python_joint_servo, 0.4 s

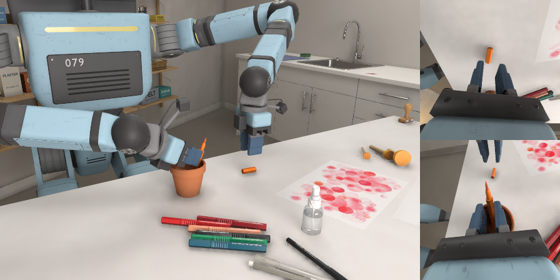R joints 78 22 -91 86 -50 39 -62, 604 75 992, -13 86 -48, 99 15 1, 19. L joints 109 41 -124 102 -79 67 -44, 595 258 973, 0 0 -100, 99 -14 0, 26. Torso joints 292. Camera 1265 -285 1301, -80 50 -34, 52 85 1
right.servo_j([1.363, 0.385, -1.593, 1.498, -0.868, 0.687, -1.086])
right.gripper.move(0.019)
left.servo_j([1.895, 0.712, -2.163, 1.772, -1.385, 1.163, -0.765])
left.gripper.move(0.026)
torso.move(0.292)

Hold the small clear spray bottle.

right.servo_j([1.445, 0.413, -1.598, 1.514, -0.857, 0.715, -1.064])
left.servo_j([1.887, 0.724, -2.138, 1.746, -1.356, 1.148, -0.788])
left.gripper.move(0.064)
